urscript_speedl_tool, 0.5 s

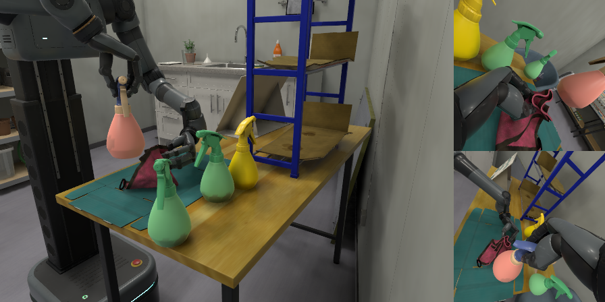R -249 116 764, -4 100 5, 87 0 49, 11, tips 16 30 124, 24 58 126, 6 56 125, -13 52 120. L -183 321 851, -74 19 -65, -68 -16 72, 2, tips 14 -29 123, 24 -47 124, 6 -48 125, -12 -45 120. Base. Camera 413, 0 34 94, 100 1 0

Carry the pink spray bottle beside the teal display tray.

speedl(in_tool([0.006, 0.001, 0.062, 0.10, 0.00, -1.65]), a=5) # right
rq_move(255) # right
set_thumb([0.000, 0.000, 0.000]) # right
set_index([0.000, 0.000, 0.000]) # right
set_middle([0.000, 0.000, 0.000]) # right
set_ring([0.000, 0.000, 0.000]) # right
speedl(in_tool([-0.004, -0.017, 0.002, -0.06, -0.04, 0.06]), a=5) # left
rq_move(255) # left
set_thumb([0.000, 0.000, 0.000]) # left
set_index([0.000, 0.000, 0.000]) # left
set_middle([0.000, 0.000, 0.000]) # left
set_ring([0.000, 0.000, 0.000]) # left
set_base([0.000, 0.000, 0.000])
